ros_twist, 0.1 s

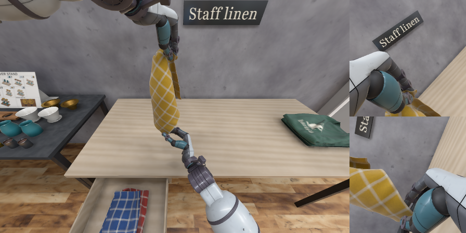R 598 38 1014, 42 88 21, 91 -40 -15, 19, tips 21 39 153, 30 79 154, 6 78 155. L 657 15 1358, 33 -15 -93, -85 39 -37, 0, tips 21 -54 151, 30 -67 155, 6 -68 155. Base. Head 0 40. Camera 198 0 1457, 77 0 -64, 0 -100 0

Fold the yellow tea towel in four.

right_twist: {linear: {x: 0.002, y: 0.007, z: -0.002}, angular: {x: 0.00, y: 0.00, z: 0.00}}
right_gripper: {position: 0.012}
right_thumb: {thumb_x: 0.000, thumb_y: 0.013, thumb_z: -0.001}
right_index: {index_x: 0.000, index_y: -0.017, index_z: -0.002}
right_middle: {middle_x: 0.000, middle_y: -0.018, middle_z: 0.000}
left_twist: {linear: {x: 0.000, y: 0.000, z: 0.000}, angular: {x: 0.00, y: 0.00, z: 0.00}}
left_gripper: {position: 0.000}
left_thumb: {thumb_x: 0.000, thumb_y: 0.000, thumb_z: 0.000}
left_index: {index_x: 0.000, index_y: 0.000, index_z: 0.000}
left_middle: {middle_x: 0.000, middle_y: 0.000, middle_z: 0.000}
cmd_vel: {linear: {x: 0.000, y: 0.000}, angular: {z: 0.00}}
head: {pan: 0.00, tilt: 0.00}
